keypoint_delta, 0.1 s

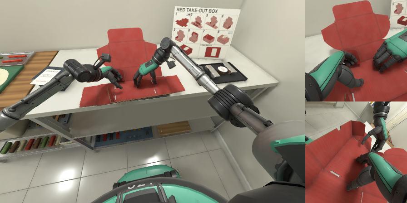R -24 411 440, -1 100 2, -97 -1 -25, 87, tips 14 -3 126, 21 99 126, 4 100 125, -12 102 122, -28 99 105. L -165 386 423, 47 87 11, 22 0 -97, 60, tips 15 -9 124, 21 -84 125, 4 -84 125, -12 -85 122, -28 -87 109. Base. Head -11 46. Camera 428, 2 79 61, 100 -2 0

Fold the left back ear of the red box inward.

R500506501508500499499502498t500497499i500501499m500500501l500501499 L500501501501500496499500504t500500500i500499500m500500500r500499500l500500500 B500500500 E499500
